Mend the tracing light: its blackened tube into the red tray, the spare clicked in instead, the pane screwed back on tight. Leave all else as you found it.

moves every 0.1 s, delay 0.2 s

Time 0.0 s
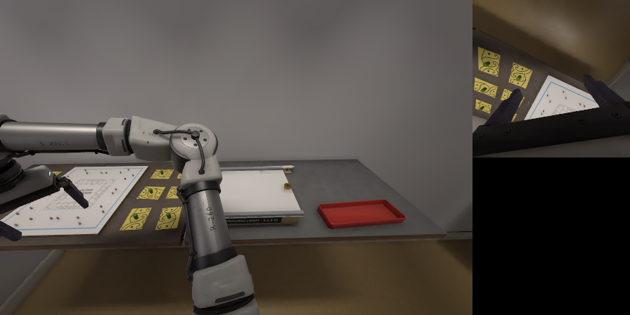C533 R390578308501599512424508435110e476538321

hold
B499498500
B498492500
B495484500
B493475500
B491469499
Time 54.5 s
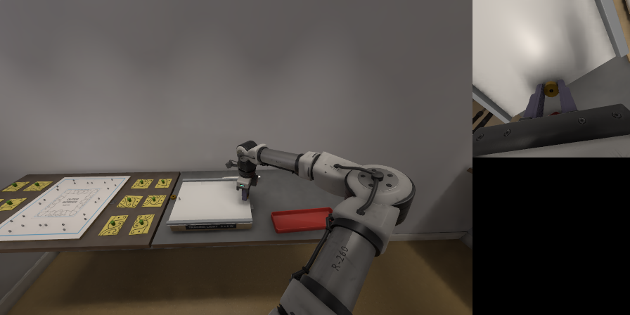C533 R510627371500600500535499594025e563550300

R500500500500444500500
R500500500500438500500
R500500500500437500500
R500500500500437500500
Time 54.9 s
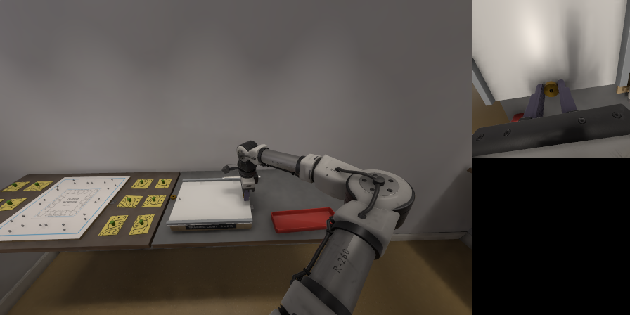C533 R510627371500600500470500595025e564554300

R500500501500436500500
R500500501500436500500
R500500501501437500500
R500500501501437500500e503514501
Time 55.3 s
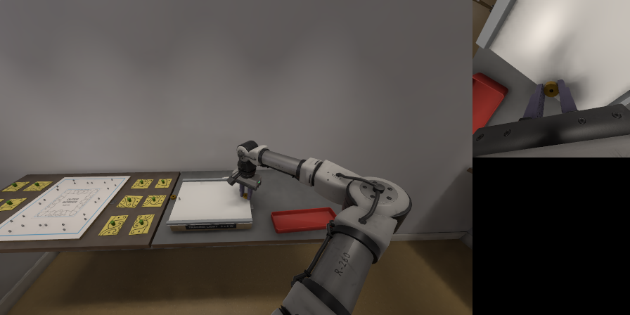C533 R510627371500600500406500535025e566558301

R500500501501437500500
R500500501501436500500
R499500501500436500500
R499500501500437500500
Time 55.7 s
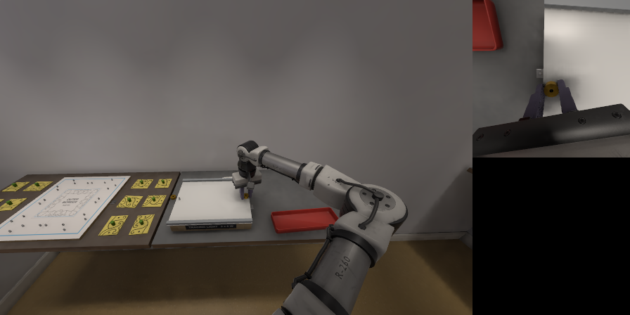C533 R510627371500600500420500439025e567563301

R499500501500437501500
R499500501500436501500
R499500501500436501500
R499500500500437501500
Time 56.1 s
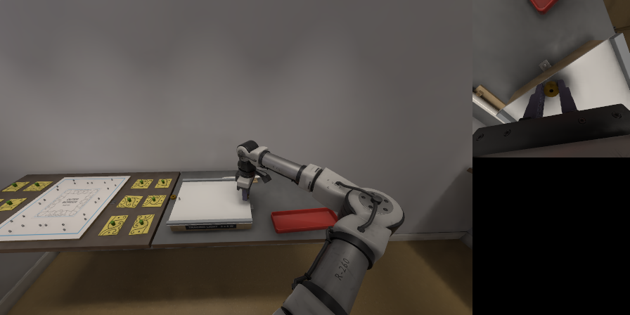C533 R510627371500600500486500401025e567566301

R499500500500437501500
R499500500500436501500
R499500500500436500500
R499500500500437500500
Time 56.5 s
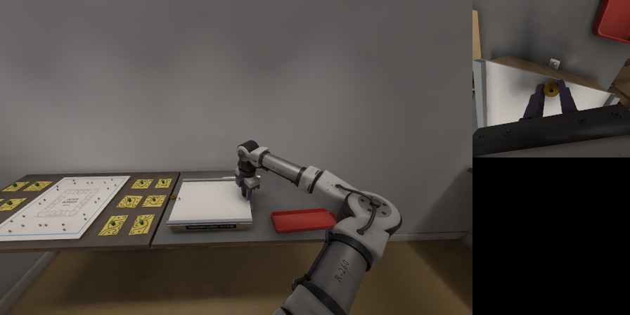C533 R510627371500600500569500428025e567569302

R499500499500437501500
R499500499500436501500
R500500499500450500510
R500500499500474500500
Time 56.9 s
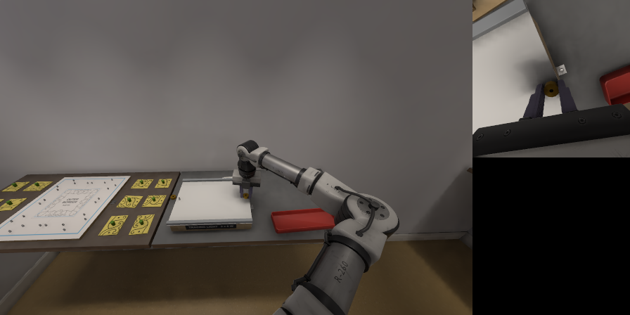C533 R510627371500600500600500509025e567570302

hold
hold
hold
hold
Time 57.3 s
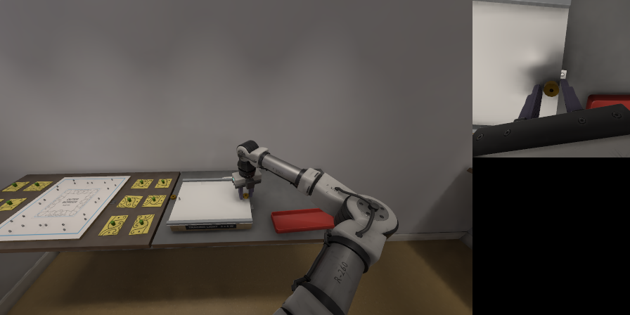C533 R510627371500600500595500531035e567571302

R500500500500513500500
R500500500500537500500
R500500500500556500500
R500500500500562500500e500499500
R500500500500563501500
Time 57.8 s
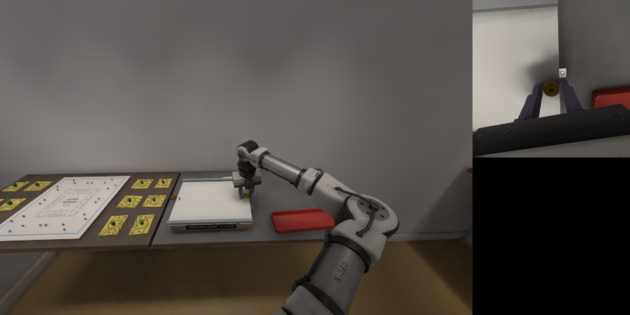C533 R510627371500600500600500499035e567570302

R500500500500563501500
R500500500500564500500
R500500500500564500500
R500500500500563500500
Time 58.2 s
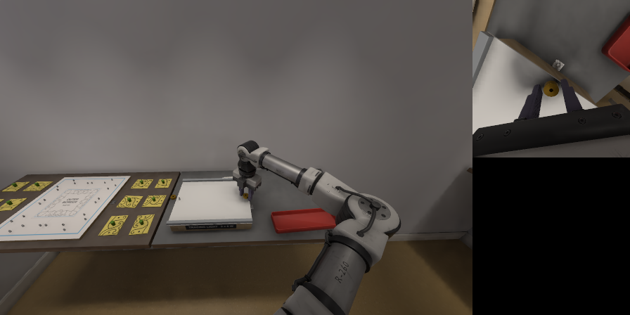C533 R510627371500600500552500415035e567569301

R500500500499563500500
R500500500499563500500
R500500500500563500500
R500500500500563500500
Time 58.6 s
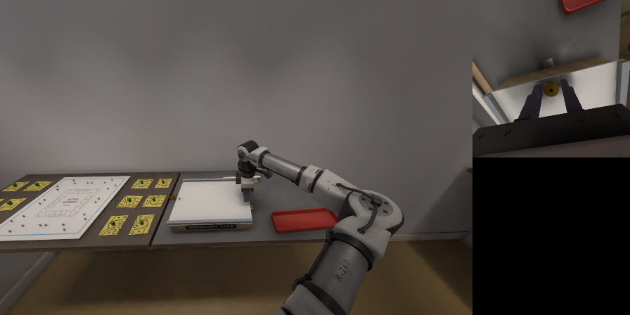C533 R510627371500600500466500406035e567566301

R500500500500564500500
R500499500500564500500
R500499500500563500500
R500500500500563500500e498493500
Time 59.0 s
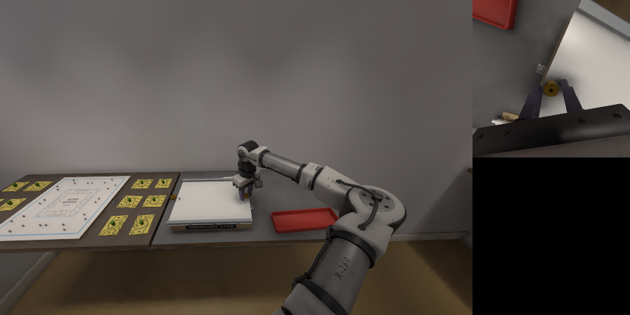C533 R510627371500600500409500458035e566562301

R500500500500563500500
R500500500500563500500
R500500500500563500500
R499500500499564500500
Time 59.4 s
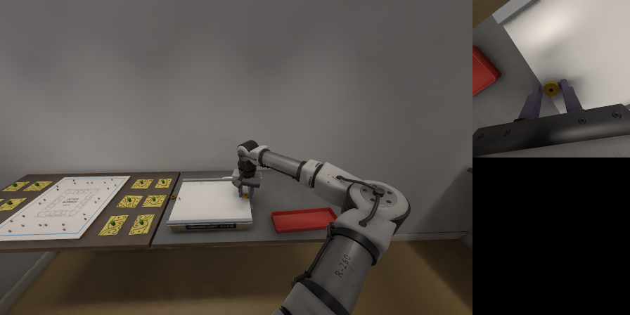C533 R510626371500600500410500544035e566558300

R499500500499564500500
R500500500500563500500e496489500
R500500500500563500500
R500500500500550500465
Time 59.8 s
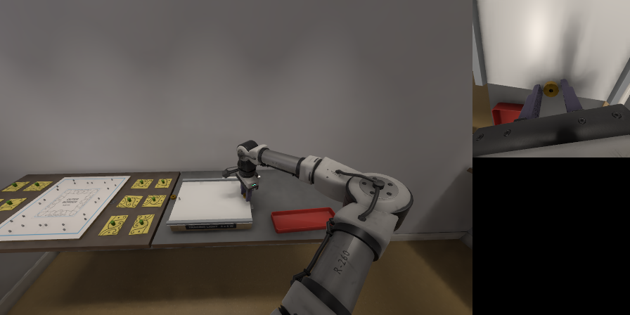C533 R510626371500600500479500598035e564553300

R500500500500526500500
hold
hold
hold
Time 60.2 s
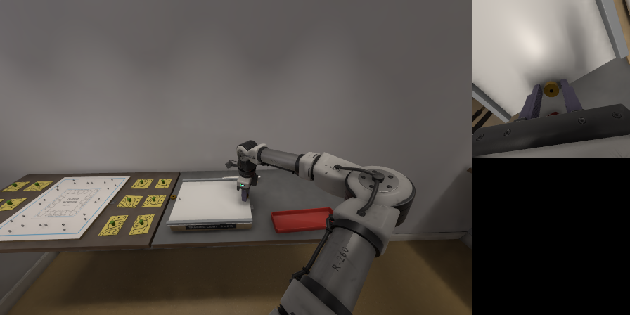C533 R510626371500600500535500594026e563550300

R500500500500500500500
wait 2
R500500500500475500500
R500500500500450500500
R500500500500438500500
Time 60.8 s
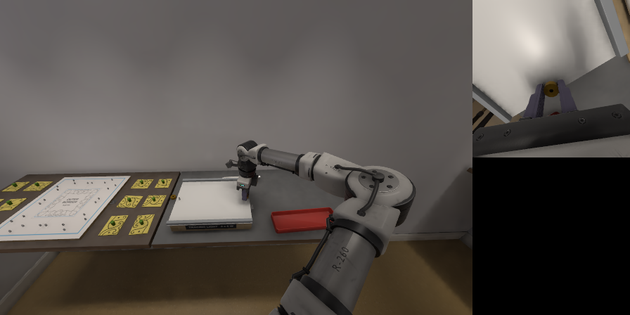C533 R510626371500600500524500597025e563551300

R500500500500437500500
R500500500500437500500
R500500501500437500500
R500500501500436500500
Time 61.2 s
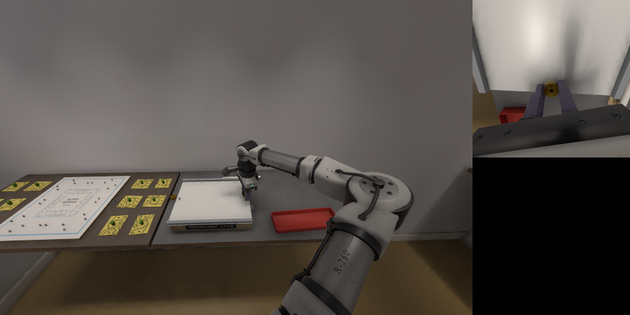C533 R510626371500600500449500586025e565556301

R500500501500436500500
R500500501500437500500
R500500501501437500500
R500500501501437500500e503512500
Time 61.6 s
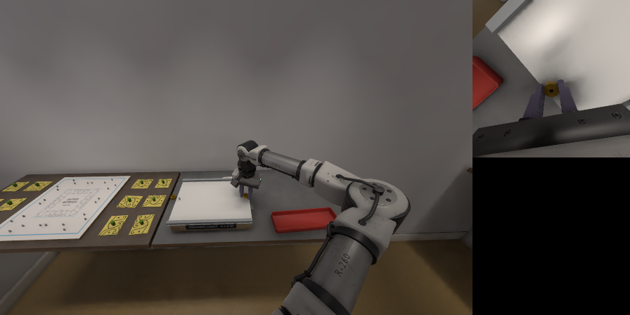C533 R510626371500600500400500503025e566560301

R500500501500436500500
R499500501500436500500
R499500501500437501500
R499500501500437501500
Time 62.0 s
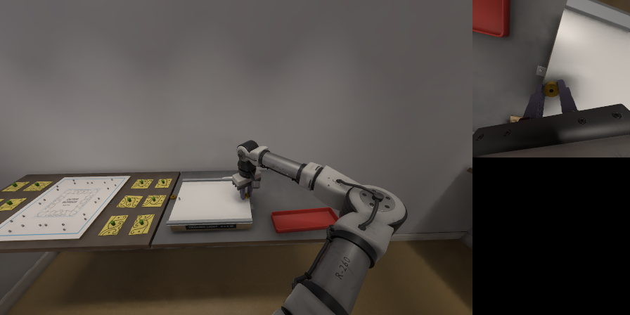C533 R510626371500600500428500431025e567564301

R499500501500436501500
R499500500500436501500
R499500500500437501500
R499500500500437500500
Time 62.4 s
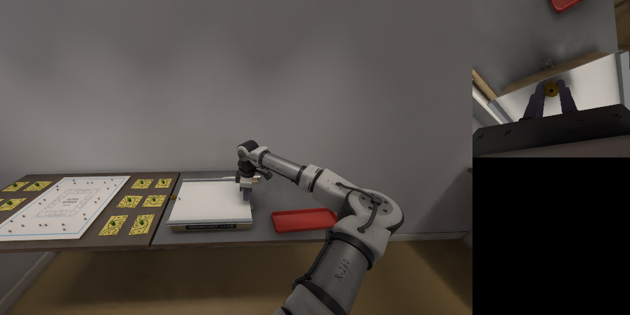C533 R510626371500600500509500400025e567567301

R499500500500436500500
R499500500500436501500
R499500500500437501500
R500500499500437500500
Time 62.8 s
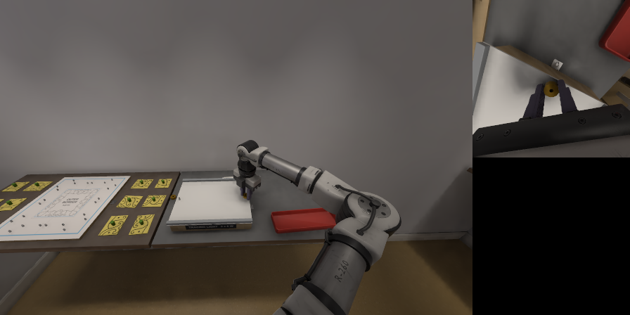C533 R510626371500600500584500445025e567569302

R500500499500441500510
R500500499500461500500
hold
hold
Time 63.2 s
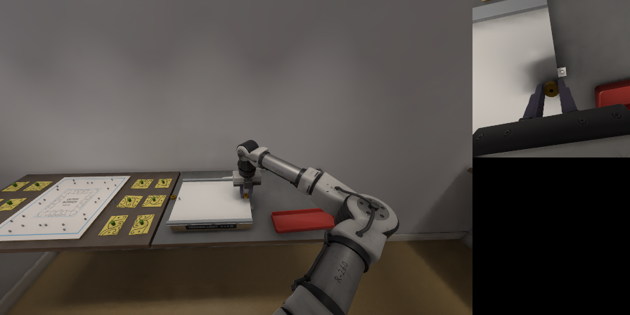C533 R510626371500600500597500526025e567571302

R500500500500500500500
hold
R500500500500504500500
R500500500500525500500
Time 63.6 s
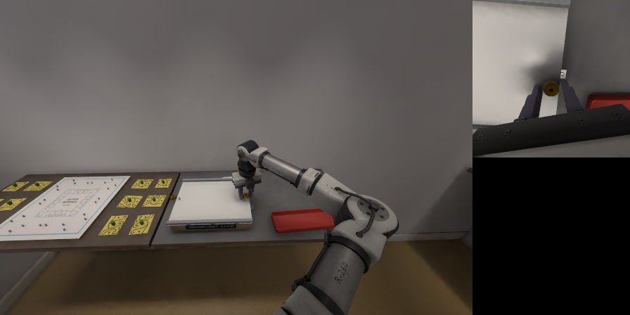C533 R510626371500600500595500532035e567571302

R500500500500548500500
R500499500500561500500e500499500
R500499500500563501500
R500500500500563501500
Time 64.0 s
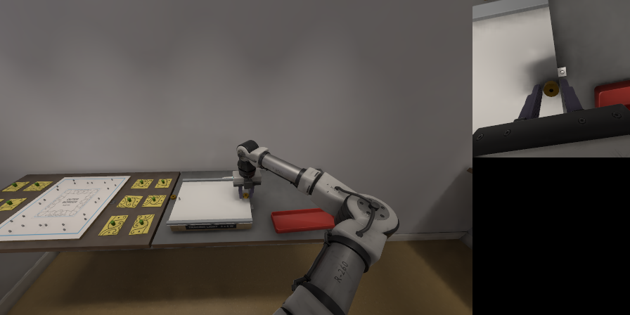C533 R510626371500600500599500488035e567570302

R500501500500563500500
R500500500500564500500
R500500500500564500500
R500500500500563500500
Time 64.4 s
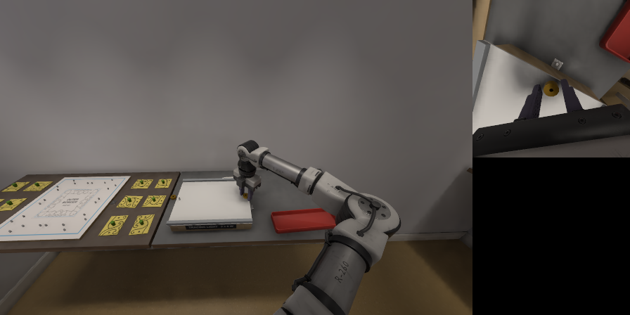C533 R510627371500600500552500415035e567568302

R500500500500563500500
R500500500500563500500
R500500500500563500500
R500500500500563500500
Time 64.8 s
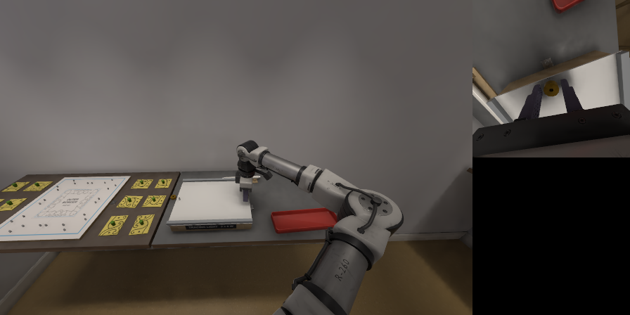C533 R510626371500600500466500406035e567565301

R500500500500564501500
R500500500500564501500
R500500500500563500500
R499500500499563500500
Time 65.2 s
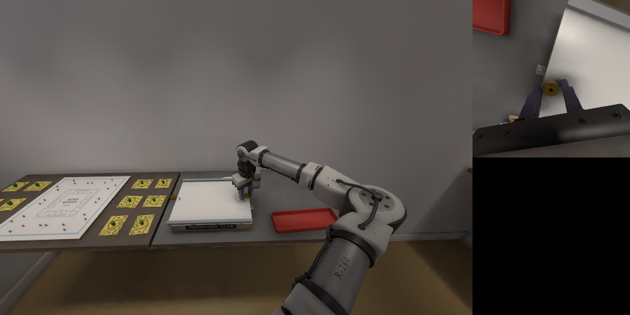C533 R510626371500600500405500468035e567562301

R499499500499563500500e498493500
R500500500500563500500
R500500500500563500500
R500500500500564500500
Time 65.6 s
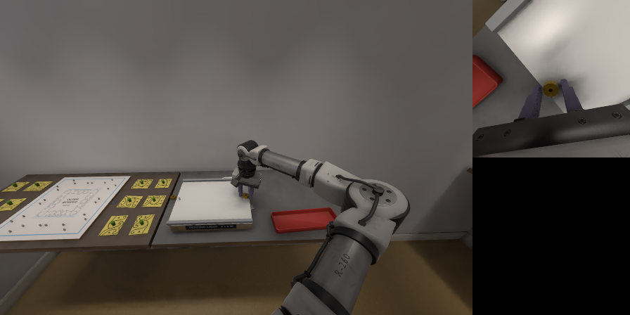C533 R510626371500600500416500554035e566558301

R500500500500564500500
R500500500499563500500
R500500500499559500465
R500500500500538500500
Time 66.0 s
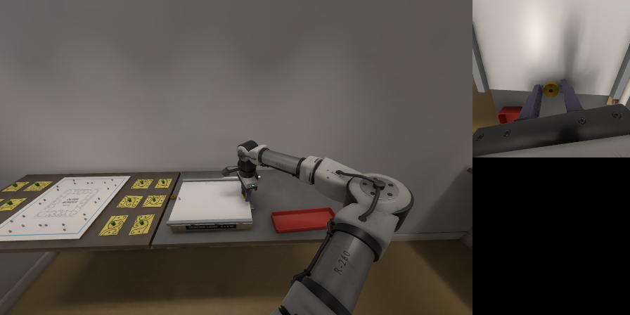C533 R510626371500600500502500600035e564553300

R500500500500515500500
R501500500500503500500
hold
R500500500
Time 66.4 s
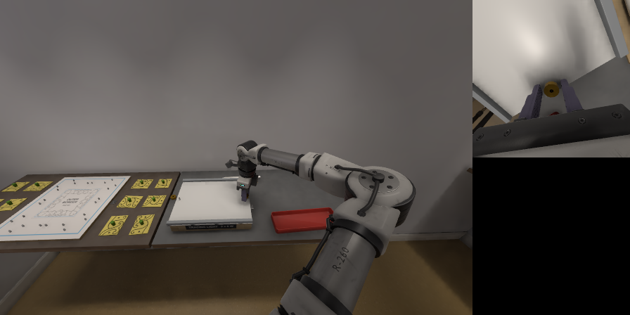C533 R510626371500600500535500594032e563550300

R500500500500495500500
R500500500500475500500
R500500500500452500500
R500500500500440500500
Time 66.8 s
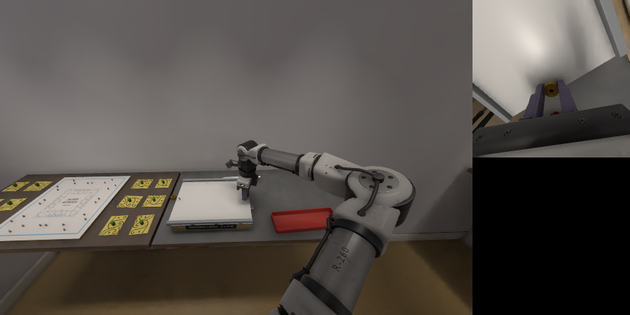C533 R510626371500600500530500595025e563551300

R500500500501437500500e506517500
R500500500501437500500
R500500501500437500500
R500500501500436500500
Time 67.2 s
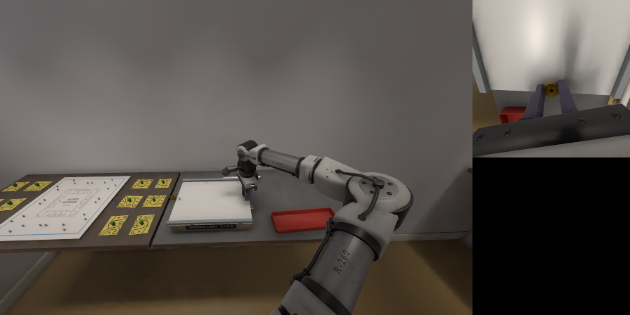C533 R510626371500600500449500586025e565557301

R500500501501436501500
R500500501501437501500
R500500501501437500500
R500500501501436500500
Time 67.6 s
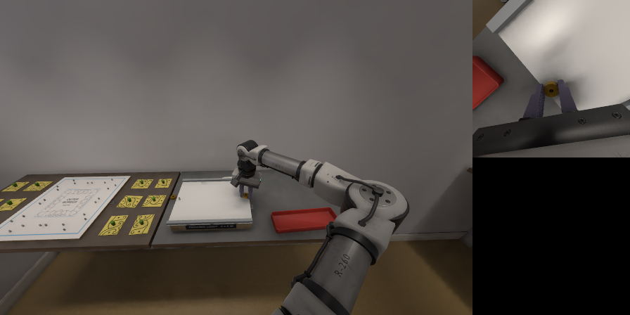C533 R510626371500600500401500514025e566561301

R499500501500436501500
R499500501500437501500
R499500501501437501500
R499500501500437501500
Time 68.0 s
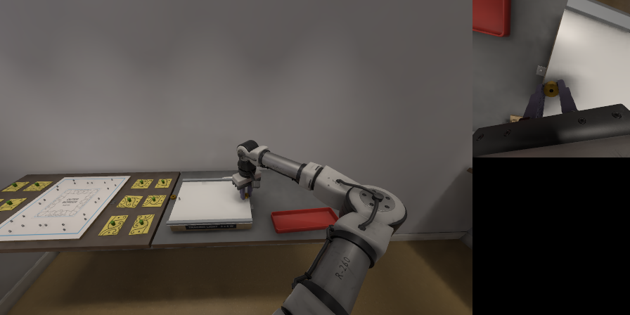C533 R510626371500600500428500431025e567564301

R499500501500436501500
R499499500500436500500
R499499500500436500500
R499498500500437501500
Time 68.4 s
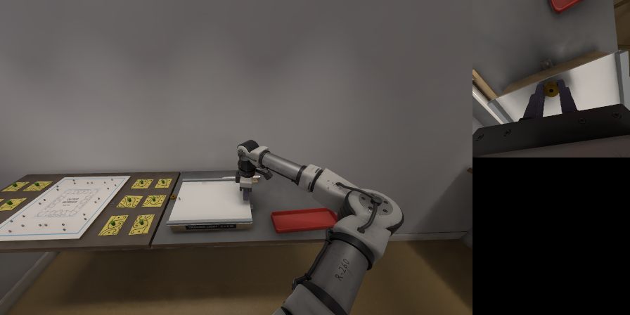C533 R510626371500600500520500402025e567567301

R499498500500437501500
R499497500500437500500
R499497500500436500500
R500498499500436500500
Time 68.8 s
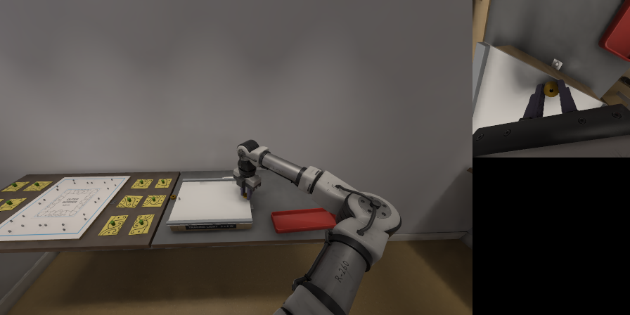C533 R510626371500600500583500445025e567569302

R500499500500441500500
R500500500500462500500
R500500500500485500500
R500500500500497500500
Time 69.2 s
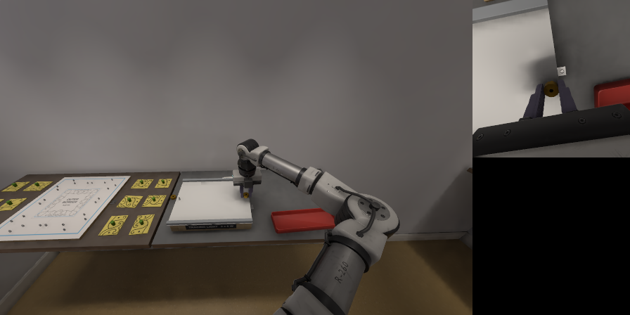C533 R510625371500600500596500529025e567571302

hold
hold
R500494500
R501488500
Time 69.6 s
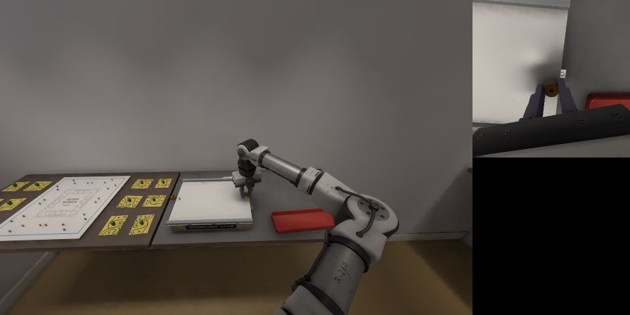C533 R510625371500600500595500532025e567571302

R503482503500502500500
R507481508500504500500
R515486517500508500500
R521493524500511500500
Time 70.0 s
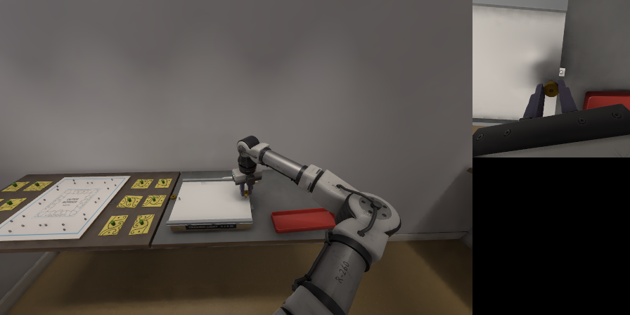C533 R511619372500600500596500529025e567567302

R525499529500513500500
R525504529500513500500
R520513523500511500500
R513522516500507500500
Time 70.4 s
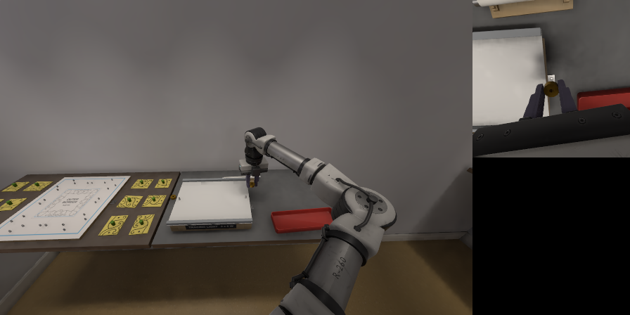C533 R519617382500600500599500515025e564567305

R506532508501504500500
R502538503
R501538500
R500533500
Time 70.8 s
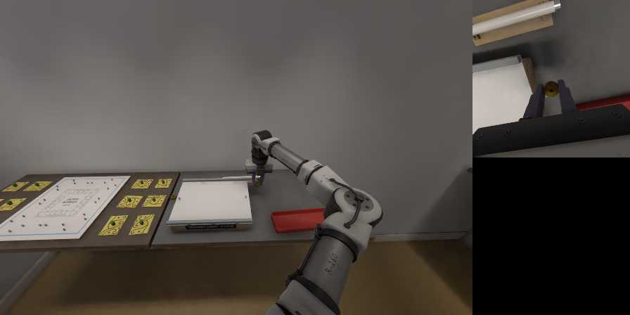C533 R524628387500600500600500505025e563573306

R500525500
R499518500
R500511500e499510501
R500508500
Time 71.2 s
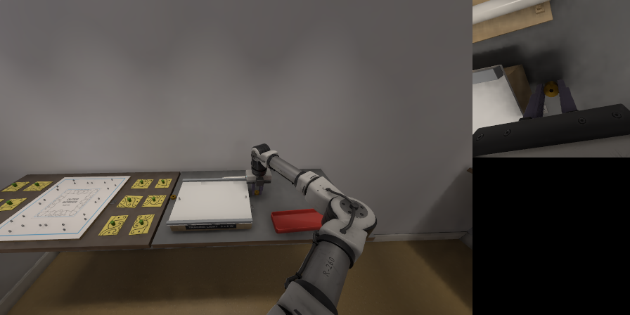C533 R524640387500600500600500505025e564578306

R500505500
hold
hold
R500502500500500500510
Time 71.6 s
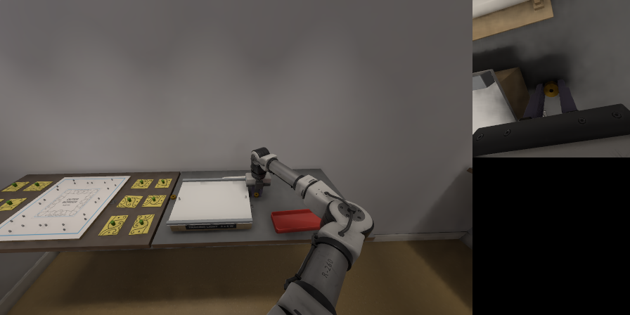C533 R524643388500600500600500505025e564580307

hold
hold
hold
R500497500
R500491500
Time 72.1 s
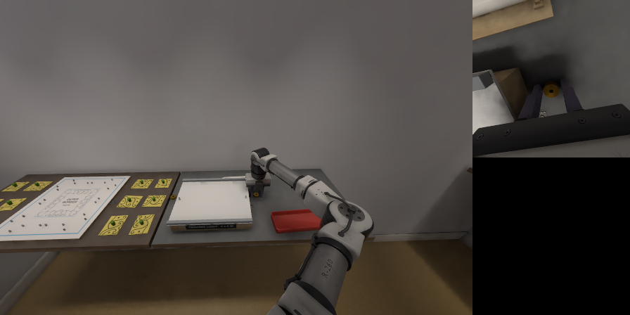C533 R524643387500600500600500505035e564581306

R500481500
R500470500
R499461500500501500500
R497455500499503500500
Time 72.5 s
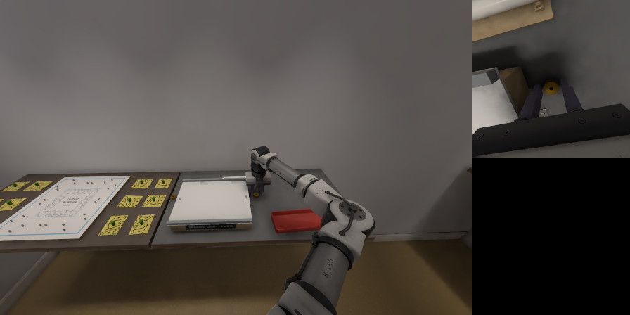C533 R524638387500600501600500505035e564577306

R491456502499507500500
R483463504500514500500
R474473506500523500496
R464482508500532500500
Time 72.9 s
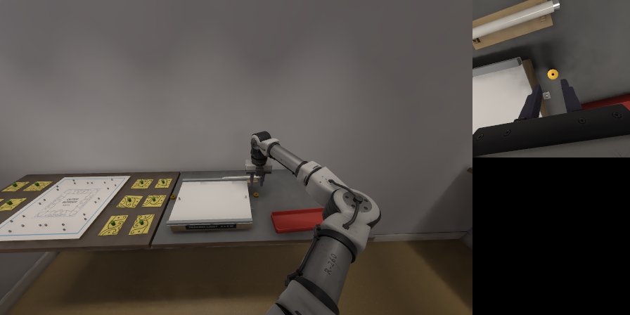C533 R522620388500600500600500498035e561568308

R456491510499539500500
R453498511500542500500
R452502511500543500500
R452503511500544500500
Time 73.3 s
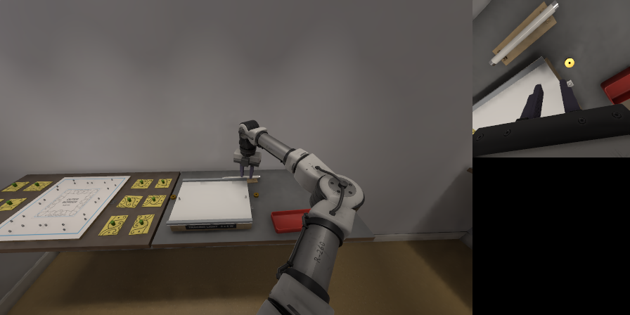C533 R506614392500600500588500453031e551564316

R452502511500543500500
R454502511500541500500
R460502509500536500500
R467501507500530500500
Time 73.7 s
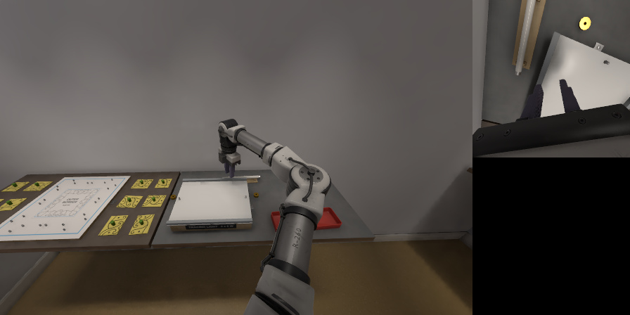C533 R485615397500600500539500408031e537563324

R476500505500522500500
R484501504500515500500
R491501503501509500500
hold
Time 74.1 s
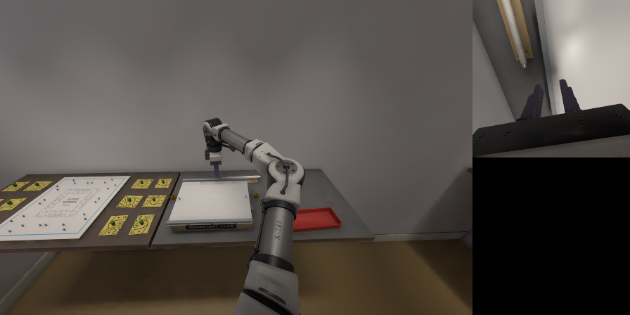C533 R474615399500600500508500400031e527563328

hold
hold
hold
R500505500
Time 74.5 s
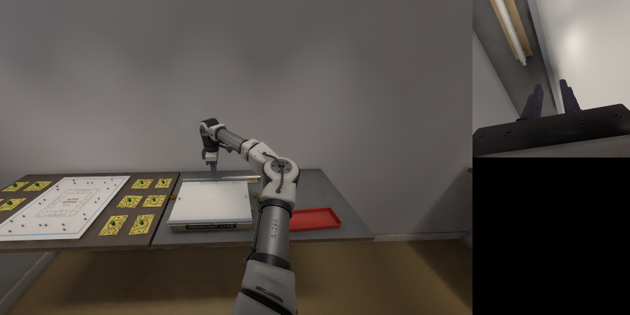C533 R473615400500600501502501400031e527563328

R500510500
R500518500
R500522500
R500521500
R500517500
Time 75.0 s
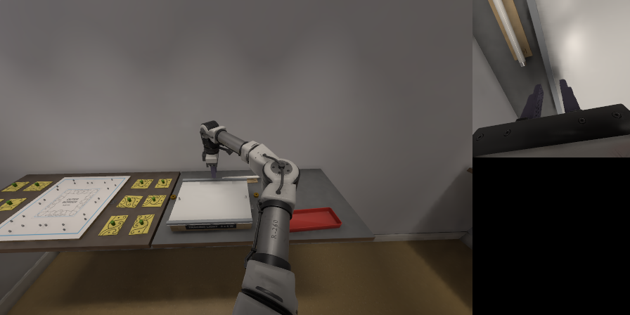C533 R473622400500600500502500400031e528566328

R500513500
R500510500
R500505500
hold
